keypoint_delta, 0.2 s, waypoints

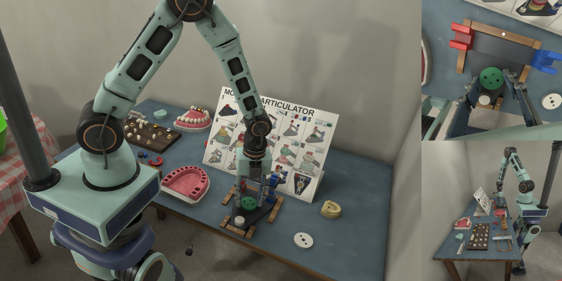R 127 697 705, 0 100 0, 100 0 4, 53. Base. Camera 1586, 1 56 83, 100 -1 0

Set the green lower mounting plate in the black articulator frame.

R499505499507500502498500502 B500500500
